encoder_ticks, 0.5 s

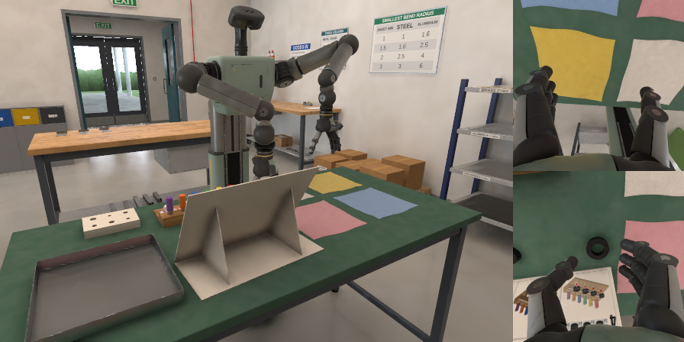R joints 91 30 -113 84 -65 5 55, 576 -183 98, 0 4 -100, 0 100 4, 64, tips 0 -41 145, 23 40 146, 0 40 146, -23 40 146. L joints 124 40 -138 126 -56 7 -102, 427 229 195, 0 0 -100, 0 -100 0, 126, tips 0 76 145, 23 -74 147, 0 -74 147, -23 -74 147. Torso joints 827. Base. Camera 1500 -772 537, -82 49 -30, 51 86 0
3086,2384,757,3002,1303,2102,2676,64,0,-41,145,23,40,146,0,40,146,-23,40,146,3459,2503,478,3487,1412,2126,884,126,0,76,145,23,-74,147,0,-74,147,-23,-74,147,827,0,0,2048

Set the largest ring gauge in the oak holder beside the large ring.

3050,2343,746,2919,1329,2101,2642,68,0,-43,145,23,42,146,0,42,146,-23,42,146,3458,2503,478,3487,1412,2126,884,126,0,76,145,23,-74,147,0,-74,147,-23,-74,147,827,0,0,2048
